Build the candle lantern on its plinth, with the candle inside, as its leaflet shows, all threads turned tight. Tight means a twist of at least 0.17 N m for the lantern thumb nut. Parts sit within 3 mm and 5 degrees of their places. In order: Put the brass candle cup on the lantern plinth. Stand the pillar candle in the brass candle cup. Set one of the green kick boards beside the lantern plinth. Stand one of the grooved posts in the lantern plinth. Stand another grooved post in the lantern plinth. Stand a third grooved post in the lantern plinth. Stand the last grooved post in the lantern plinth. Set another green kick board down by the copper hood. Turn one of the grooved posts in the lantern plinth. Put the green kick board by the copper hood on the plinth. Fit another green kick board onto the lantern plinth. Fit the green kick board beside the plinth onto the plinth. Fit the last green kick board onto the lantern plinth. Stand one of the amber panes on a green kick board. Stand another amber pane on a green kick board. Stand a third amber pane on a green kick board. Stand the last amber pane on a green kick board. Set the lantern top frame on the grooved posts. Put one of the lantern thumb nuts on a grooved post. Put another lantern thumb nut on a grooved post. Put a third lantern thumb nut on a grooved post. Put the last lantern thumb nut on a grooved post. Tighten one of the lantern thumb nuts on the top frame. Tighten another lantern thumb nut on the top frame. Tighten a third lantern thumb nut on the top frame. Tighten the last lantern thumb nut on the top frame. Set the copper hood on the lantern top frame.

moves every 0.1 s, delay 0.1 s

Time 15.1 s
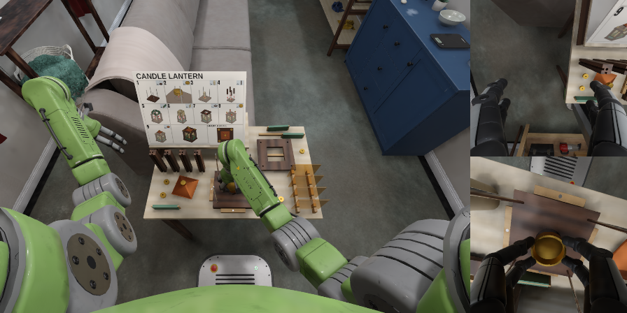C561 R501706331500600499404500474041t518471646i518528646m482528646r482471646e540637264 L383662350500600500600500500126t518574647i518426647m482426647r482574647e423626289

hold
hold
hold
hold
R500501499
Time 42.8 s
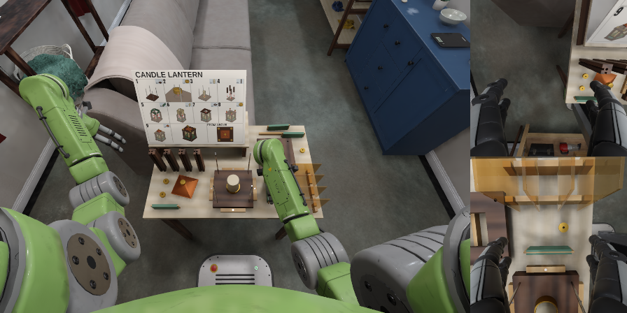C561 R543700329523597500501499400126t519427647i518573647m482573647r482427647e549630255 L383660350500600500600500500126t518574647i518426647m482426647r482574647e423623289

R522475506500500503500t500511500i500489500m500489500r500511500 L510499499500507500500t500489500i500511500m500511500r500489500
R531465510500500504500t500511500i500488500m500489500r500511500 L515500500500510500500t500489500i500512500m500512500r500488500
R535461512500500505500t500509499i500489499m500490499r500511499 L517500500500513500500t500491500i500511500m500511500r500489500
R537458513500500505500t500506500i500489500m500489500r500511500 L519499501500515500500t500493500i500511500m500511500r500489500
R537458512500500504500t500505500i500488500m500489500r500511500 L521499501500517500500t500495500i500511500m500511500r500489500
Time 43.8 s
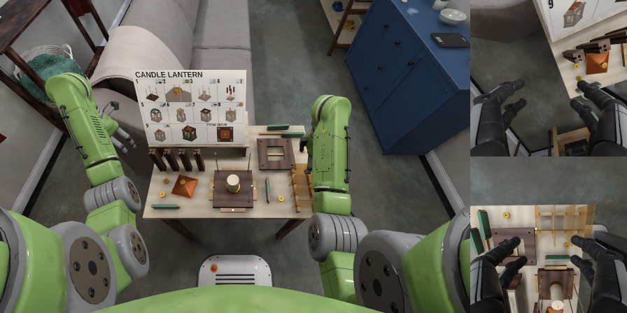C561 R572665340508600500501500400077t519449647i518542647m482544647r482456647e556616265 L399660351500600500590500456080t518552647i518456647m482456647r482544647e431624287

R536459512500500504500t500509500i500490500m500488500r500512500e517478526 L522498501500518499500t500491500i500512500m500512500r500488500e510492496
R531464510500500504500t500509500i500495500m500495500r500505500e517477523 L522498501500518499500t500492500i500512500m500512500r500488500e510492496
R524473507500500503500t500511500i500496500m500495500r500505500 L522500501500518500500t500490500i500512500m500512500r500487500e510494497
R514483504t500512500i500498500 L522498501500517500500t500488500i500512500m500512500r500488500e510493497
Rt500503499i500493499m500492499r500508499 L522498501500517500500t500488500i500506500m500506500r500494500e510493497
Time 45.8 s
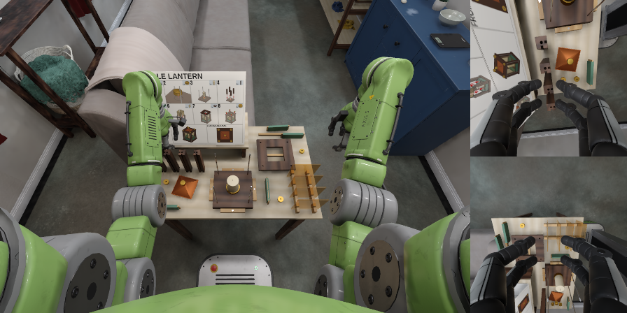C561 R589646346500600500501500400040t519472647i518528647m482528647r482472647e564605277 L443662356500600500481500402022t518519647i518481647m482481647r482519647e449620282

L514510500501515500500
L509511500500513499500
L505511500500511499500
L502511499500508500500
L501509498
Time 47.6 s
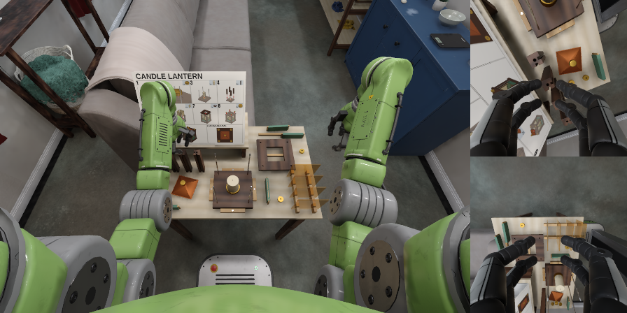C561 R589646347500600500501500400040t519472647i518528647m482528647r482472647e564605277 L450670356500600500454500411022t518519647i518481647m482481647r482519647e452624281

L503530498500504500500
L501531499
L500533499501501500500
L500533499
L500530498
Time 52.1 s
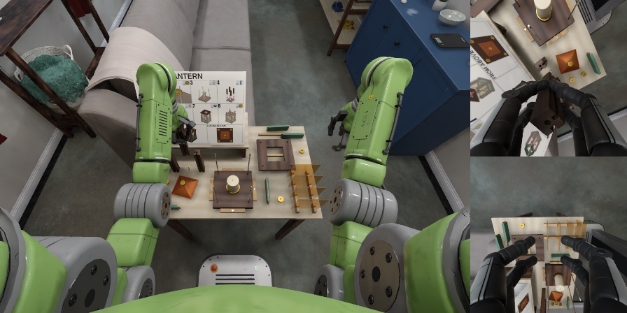C561 R589646347500600500501500400040t519472647i518528647m482528647r482472647e564605277 L456653355502600501443501418000t519507646i518494646m482492646r482507646e453615281

L551469494499504500500t499490495i501515493m501516493r501484492e518474503
L555474494499504499500t499491496i501513494m501514494r501485493e519480505
L556479493499504499500
L556483493499504499500t499490496i501515493m501516493r501483492
L557487493500504498500t499491496i501513494m501514494r501485493
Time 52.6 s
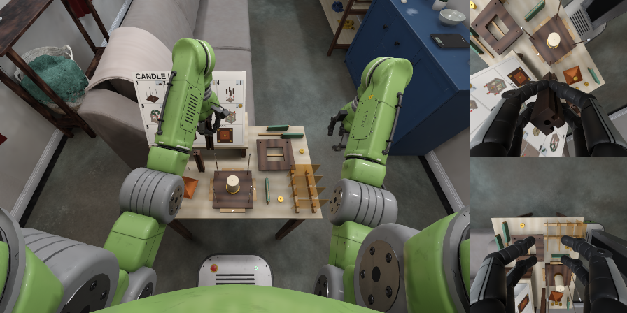C561 R589646347500600500501500400040t519472647i518528647m482528647r482472647e564605277 L483639353501600499437500422000t519507646i518493646m482491647r482508646e462602282

L558490493500504498500t499490495i501515493m501516493r501483492e524492507
L557496493500504499500t499489494i501517491m501518491r501481490e525490507
L553502493500504499500t499488494i501518491m501519491e523491506
L538512494500503498500i501518490m501519491r501481490e516501504
L521518496500502498500i501518490m501519491r501481490e508508501
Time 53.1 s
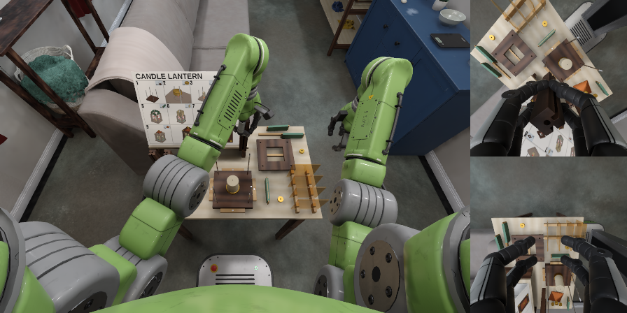C561 R589646346500600500501500400040t519472647i518528647m482528647r482472647e563605277 L512637350502600498432500427000t519506646i518493646m482492646r482507646e475597285

L507514498
hold
L497500499t499490496i501515493m501516493r501483492
Lt499493496i501512494m501513494r501486493
Lt499492496i501512494m501513494r501486493
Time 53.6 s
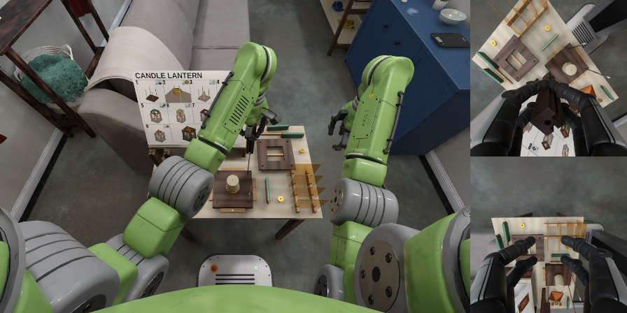C561 R589645346500600500501500400040t519472647i518528647m482528647r482472647e564605277 L516641349503600498431501428000t519507646i518493646m482492647r482508646e477598285

Li501512494m501513494r501486493
L501500498i501512494m501513494r501486493
L503500495501501500500
L504500494501502500500
hold
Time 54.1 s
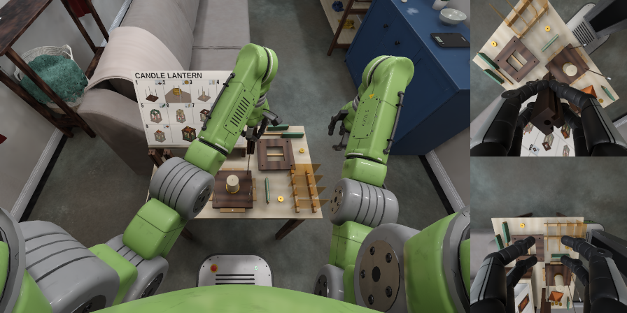C561 R589645346500600500501500400040t519472647i518528647m482528647r482472647e563605277 L517641348503600499430501428000t519507646i518493646m482491647r482508646e477599285

hold
hold
hold
L499500499501500500500
L499503498
L499506498
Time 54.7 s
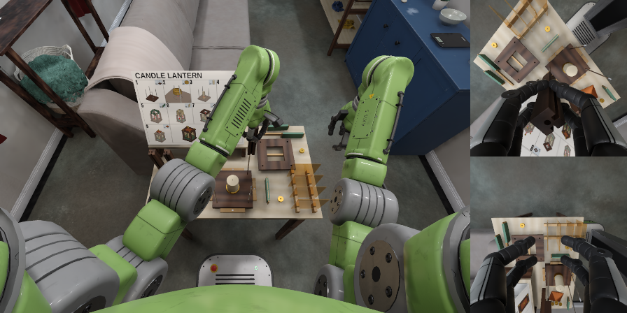C561 R589645346500600500501500400040t519472647i518528647m482528647r482472647e564605277 L518642348503600499430502429000t519507646i518493646m482491647r482508646e477599284

L498508498
L498508499
Li501513494m501514494r501485493
Lt499490496i501515493m501516493r501483492
Lt499489495i501517492m501518492r501482491
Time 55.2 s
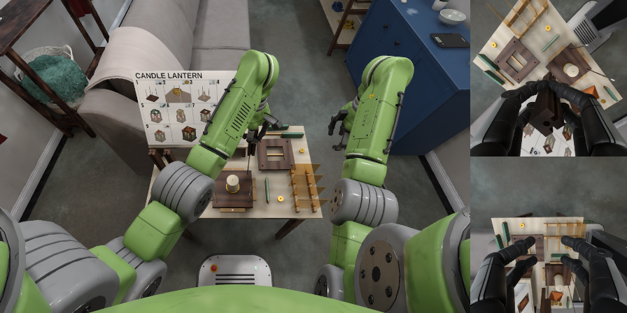C560 R589645347500600500501500400040t519472647i518528647m482528647r482472647e564605277 L518644348503600500430502429000t519506646i518493646m482491646r482507646e477601285

Li501518491m501519491r501481490
L498504498i501518491m501519491r501481490
L498496498i501518491m501519491r501481490
L498488498
L499488499t499491496i501515493m501516493r501484492
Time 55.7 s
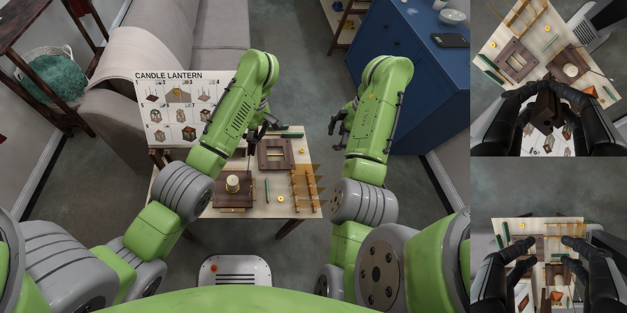C561 R589645347500600500501500400040t519472647i518528647m482528647r482472647e564605277 L517643348503600499430502429000t519506646i518493646m482491646r482507646e477601284

Lt499493497i501512495m501513495r501487494
L499498498i501512495m501513495r501487494
Lt499492496i501513494m501513494r501487493
Li501513494m501514494r501486494
Li501513494m501514494r501486493
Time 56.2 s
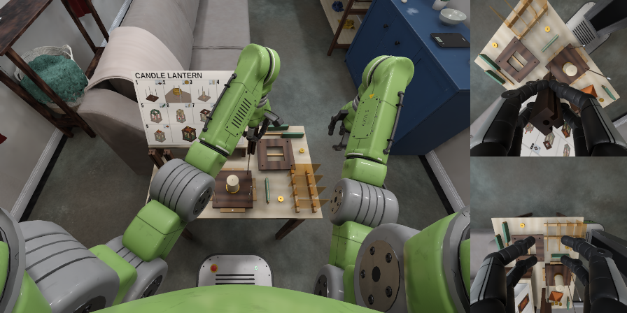C561 R589645347500600500501500400040t519472647i518528647m482528647r482472647e564605277 L517640348503600499430502429000t519507646i518493646m482491647r482508646e477599284

L498500499500499500500i501513494m501513494r501486493
L497502499501499499500i501513494m501513494r501486493
L497503499502499499500i501513494m501513494r501486493
L498502499i501513494m501513494r501486493
L499502499i501513494m501513494r501486493
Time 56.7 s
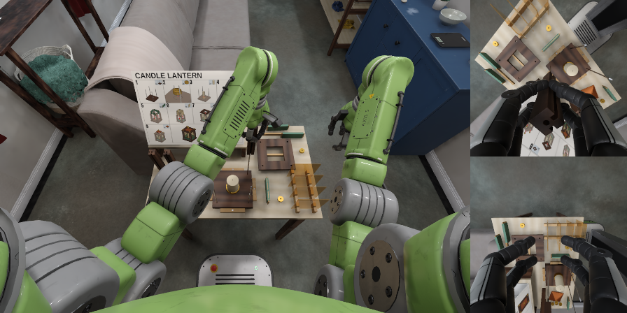C561 R589645346500600500501500400040t519472647i518528647m482528647r482472647e564605277 L517641348504600501431503428000t519506646i518493646m482491647r482508646e477600283

L499504499i501513494m501513494r501486493
L499507499i501513494m501513494r501486493
L499508499i501513494m501513494r501486493
L499506498i501513494m501513494r501486493
Li501513494m501513494r501486494
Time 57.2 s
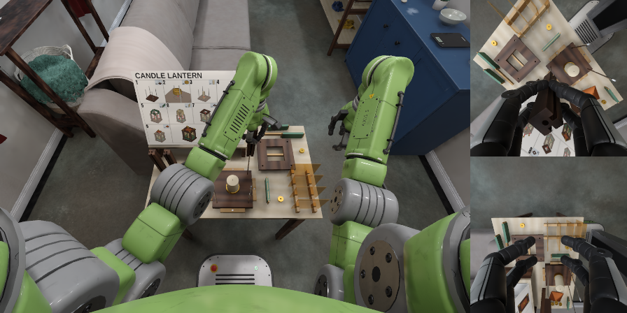C561 R589645347500600500501500400040t519472647i518528647m482528647r482472647e564605277 L517645348504600501431503428000t519506646i518493646m482491647r482508646e476602283

Li501513494m501513494r501486494
Li501513494m501513494r501486494
Li501513494m501513494r501486493
L499506499i501513494m501513494r501486493
L499519499i501513494m501513494r501486493
L498530499i501513494m502513494r501486493
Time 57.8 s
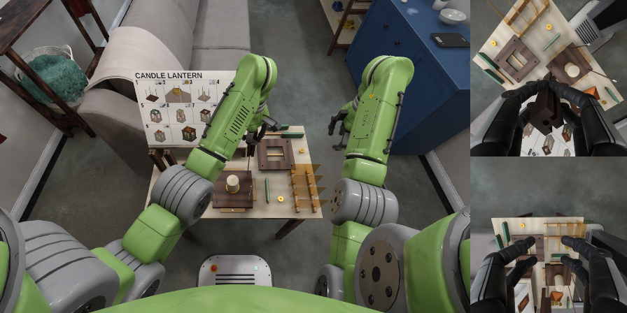C561 R589645347500600500501500400040t519472647i518528647m482528647r482472647e564605277 L517646348504600501431503428000t519506646i518493646m482491647r482508646e476603283

L499535499i502513494m502513494r502486493
L499537499i502514493m502514494r502485493
L499538498t499490495i502516492m502516492r502483491e498517497
L499538498t499489495i501518491m502518491r502482491
L500538498i502518491m502519491r502481490
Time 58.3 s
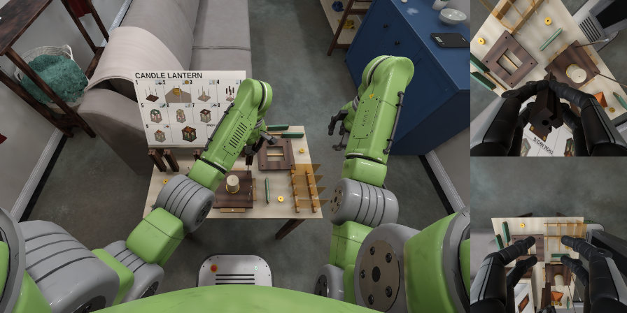C561 R589645347500600500501500400040t519472647i518528647m482528647r482472647e564605277 L517664348504600501431503428000t519506646i518493646m482491647r482507646e476613282

L500537498t499489494i502518491m502519491r502481490
L500537498i502517491m502519491r502481490
L500535499i502517491m502518491r502481490
L499529499i502517491m502518491r502481490
L499519499i502517491m502518491r502481490
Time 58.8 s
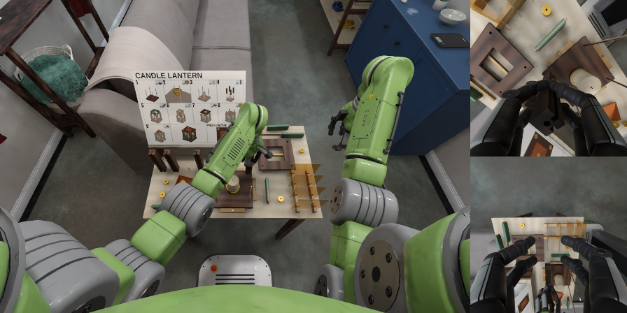C561 R589645347500600500501500400040t519472647i518528647m482528647r482472647e564605277 L517684348504600500431503428000t519506645i518494646m482492646r482507646e475621281

L499508498i502517491m502518491r502481490
Lt499493497i502512495m502513495r502486494
Li502512495m502513495r502486494
L499499499i502512494m502513494r502486493
Lt499496498i501506497m501507497r501493497
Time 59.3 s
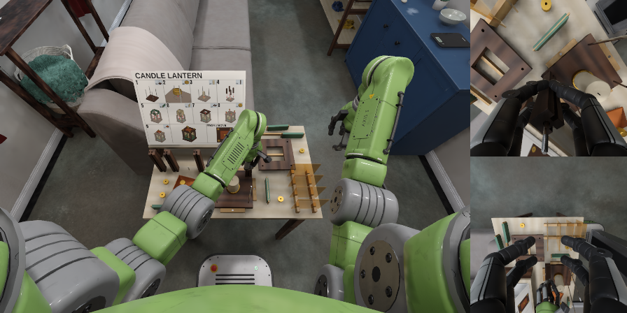C561 R589645346500600500501500400040t519472647i518528647m482528647r482472647e564605277 L517689348504600501431503428000t519507646i518493646m482491647r482508647e475623280

Lt500499500i500501500m500501500r500499500
Lt500501500i500499500m500499500r500501500
Lt500501500i500499500m500499500r500501500
Lt500502499i500498499m500498499r500502499
Lt500503499i500498499m500498499r500502499
Lt500510500i500490500m500491499r500509499
Li500488501m500491500r500511500
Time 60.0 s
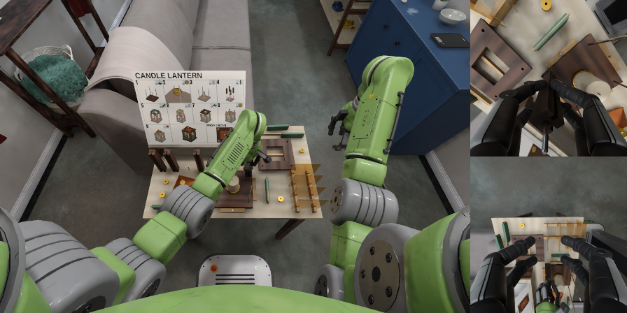C561 R589645347500600500501500400040t519472647i518528647m482528647r482472647e564605277 L517689348504600501431503428005t519511645i518490646m482488646r482511646e475623280

Li500492501m500494500r500507500
hold
hold
Lr500499500
L499491499
L499477499
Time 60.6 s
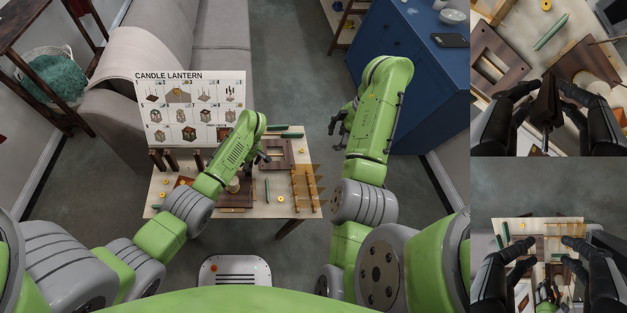C561 R589645347500600500501500400040t519472647i518528647m482528647r482472647e564605277 L517689348504600501431503428022t519519646i518481647m482481646r482519646e475623280

L499462499
L499452499
L495451500e501477504
L488459500
L474470502499500501500
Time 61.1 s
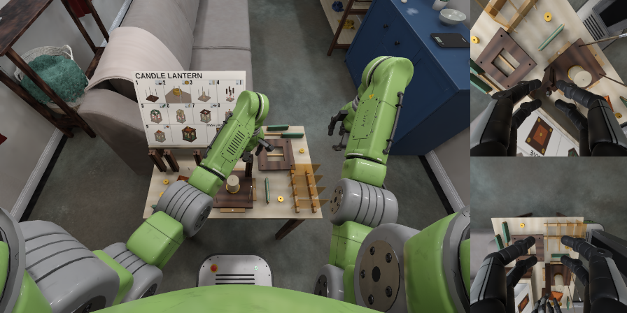C561 R589646347500600500501500400040t519472647i518528647m482528647r482472647e564605277 L516669348504600502431504428022t519519646i518481647m482481646r482519646e475618280

L459479504499501502500
L449486506
L444492506
L443497507499501502500
L444501507
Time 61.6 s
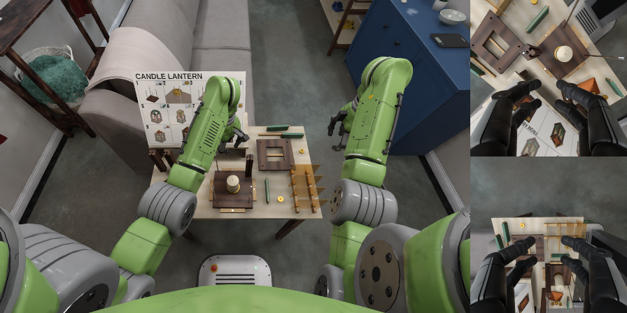C561 R589646347500600500501500400040t519472647i518528647m482528647r482472647e564605277 L494661351503600501430503429022t519519646i518481647m482481646r482519646e467613279

L446506506e482498499
L447512506500501502500
L456518504
L471522502
L486519500
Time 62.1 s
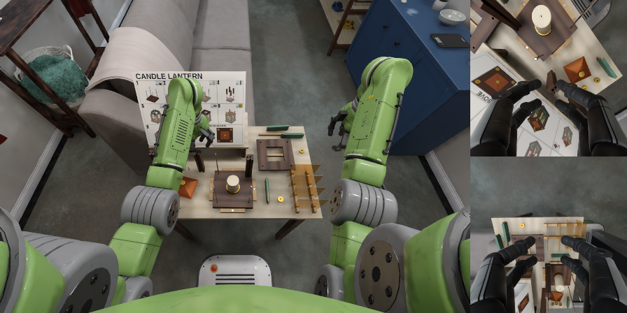C561 R589646347500600500501500400040t519472647i518528647m482528647r482472647e564605277 L469667354501600500429501430022t519519646i518481647m482481646r482519646e458614278

L495510499
hold
hold
L500499499
hold
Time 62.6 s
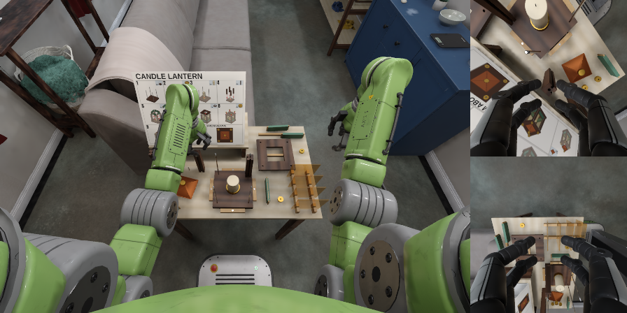C561 R589646347500600500501500400040t519472647i518528647m482528647r482472647e564605277 L467671354501600500429501430022t519519646i518481647m482481646r482519646e457617278

L497497501
L494492503
L493493504500499500500
L495501503
L497507501
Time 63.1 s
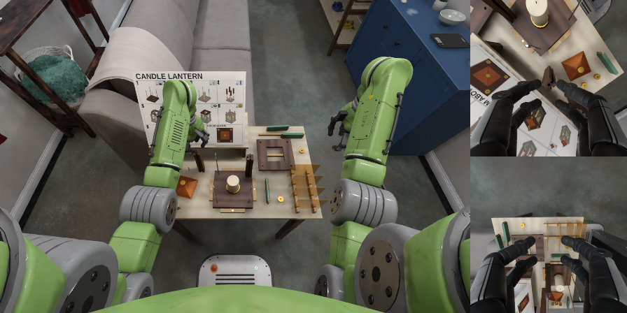C561 R589646347500600500501500400040t519472647i518528647m482528647r482472647e564605277 L465669356501600500429501429022t519519646i518481647m482481646r482519646e457615279

hold
hold
hold
hold
L499511499
L499522499
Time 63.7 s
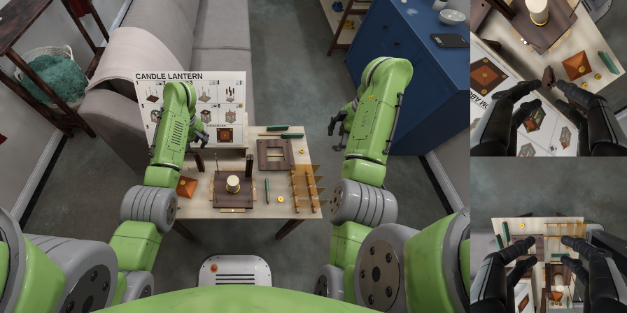C561 R589646347500600500501500400040t519472647i518528647m482528647r482472647e564605277 L465671356500600500429501429022t519519646i518481647m482481646r482519646e456616280

L499530499500501500500
L499531499
L499533499
L499532499
L499528499
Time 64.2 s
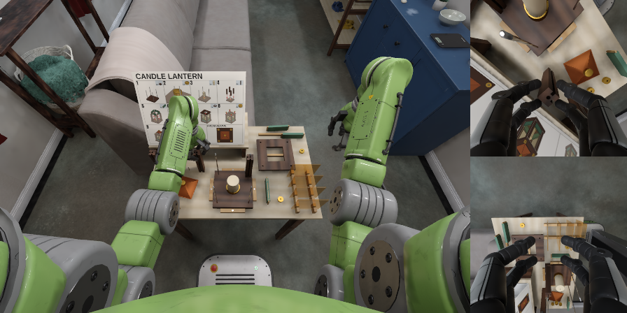C561 R589646347500600500501500400040t519472647i518528647m482528647r482472647e564605277 L464685356500600500429500430022t519519646i518481647m482481646r482519646e456622280

L500523498
L500513498
hold
hold
hold
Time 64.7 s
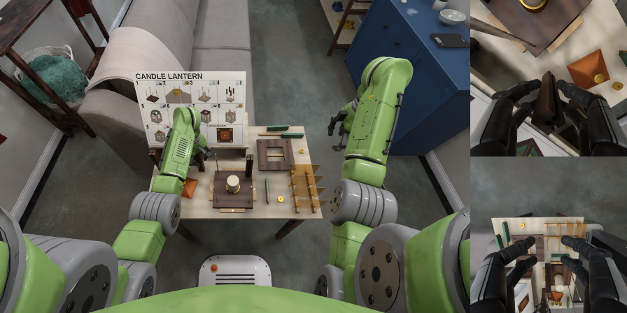C561 R589646346500600500501500400040t519472647i518528647m482528647r482472647e564605277 L464695356500600500429500430022t519519646i518481647m482481646r482519646e456626279

Lt499498500i500503500m500502500r500498500
L499499500t499496500i500505500m500504500r500496500
Li500505500m500504500
Lt500496500i500505500m500504500r500496500
Lt500496500i500505500m500504500r500496500
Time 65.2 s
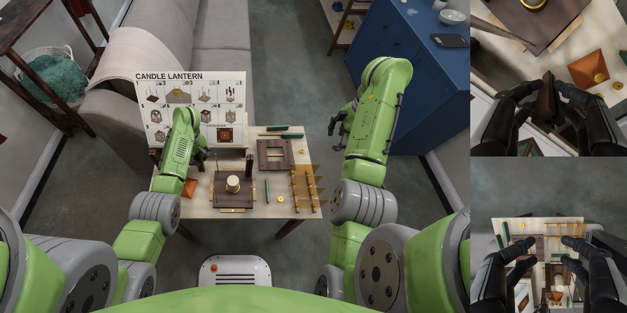C561 R589646347500600500501500400040t519472647i518528647m482528647r482472647e564605277 L464695357500600500429500430014t518515646i518485647m482484646r482515646e456626280

Li500505500m500504500r500496500
Lt500496500i500505499m500505500r500496500
Lt500496501i500505500m500505500r500496500
Li500505500m500505500r500496500
Lt501500500i500501500m500501500r500499500
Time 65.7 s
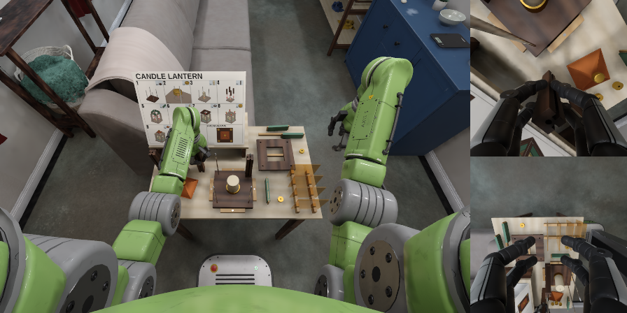C561 R589646347500600500501500400040t519472647i518528647m482528647r482472647e564605277 L464695357500600500429501430003t518510647i518491647m482490647r482511647e456626280

Lt500496497i500507496m500508496r500492496
Lt500490495i500514493m500515493r500485493
Lt500487493i500518490m500519490r500481490
Lt500488494r500482491
hold
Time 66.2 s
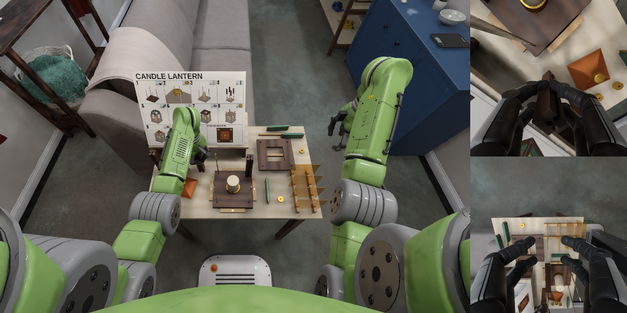C561 R589646347500600500501500400040t519472647i518528647m482528647r482472647e564605277 L464695357500600500429500430000t519507645i518494645m482493646r482508645e456626279

Li500516492
hold
Lt499490495m500516492
L499498499
L499489499
L500480499
L500474499e500488501
L500476498
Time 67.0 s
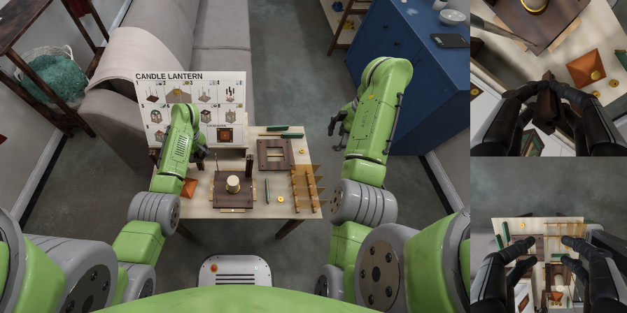C561 R589646346500600500501500400040t519472647i518528647m482528647r482472647e564605277 L464690357501600501429501430000t519507645i518494645m482493645r482508645e456625279

L499484499
L500494499
hold
hold
L499483499500506500500
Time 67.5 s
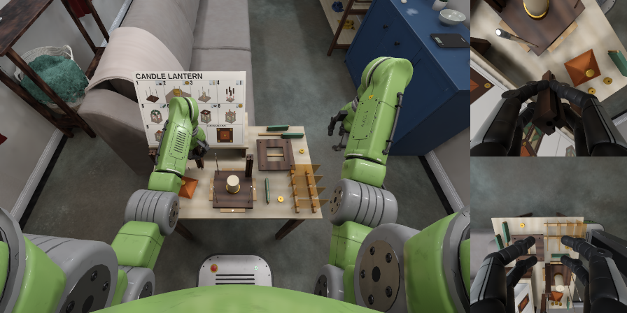C561 R589646347500600500501500400040t519472647i518528647m482528647r482472647e564605277 L464684357500600500429501430000t519507645i518494645m482493645r482508645e456621279

L499466499500513500500
L499452499500518500500
L500447498500521501500
L502443498500523501500
L507444498500524500500
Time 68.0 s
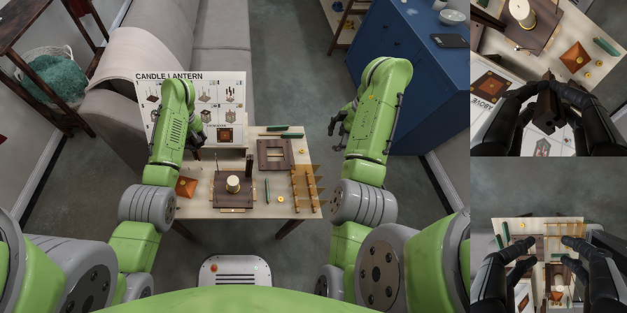C561 R589646346500600500501500400040t519472647i518528647m482528647r482472647e564605277 L464665356500600501412501452000t519507645i518494645m482493645r482508645e456614280

L517447497499524500500
L529453495499523500500e511478509
L541464494500523500500e516488509
L549474493500523500500
L554484491500523500500i501516492m501516492r501482491
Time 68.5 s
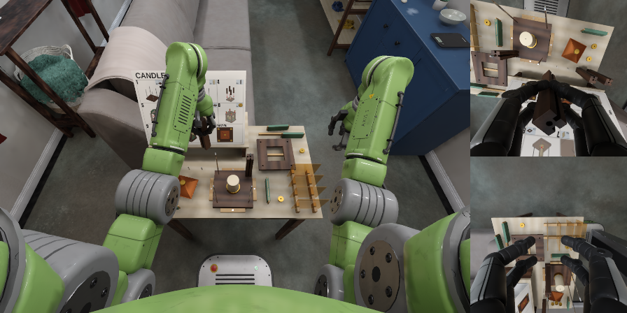C561 R589645347500600500501500400040t519472647i518528647m482528647r482472647e564605277 L478641355500600501400501491000t519507645i518494645m482493645r482508645e461602282

L555491491500523500500i501516492m501516492r501482491
L555496491500523500500i501516492m501516492r501482491
L555497491500523500500i501516492m501516492r501482491e524492506
L555498491500523499500t498490495i501516492m501516492r501482491e524491505
L555499491500523499500i501516492m501516492r501482491e525493507
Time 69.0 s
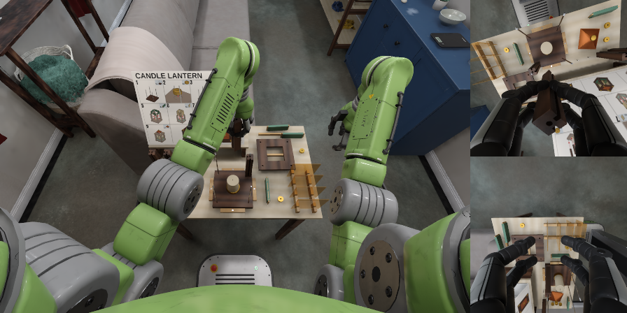C561 R589646347500600500501500400040t519472647i518528647m482528647r482472647e564605277 L507638351499600501405499532000t519507645i518494645m482493645r482508645e472598284

L555498491500523499500i502516492m502517492r502482491e527494508
L553495491501522499500i502516492m502517492r502482491e528492508
L545492493501519498500i502516492m502517491r502482491
L535492494501515499500i502516492m502517491r502483491
L519494496501509499500i502516492m502517491r502483491
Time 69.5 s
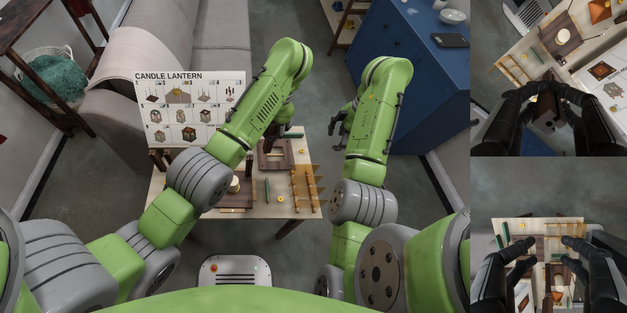C561 R589646346500600500501500400040t519472647i518528647m482528647r482472647e563605277 L533636347500600500424500565000t518507645i518494645m482492646r482508645e486593287

Li502516492m502517491r502483491
Li502516492m502517491r502483491
L498499499i502516492m502517491r502483491
L499499499500500499500i502516492m502517491r502483491
Li502516492m502517491r502483491 B493505500
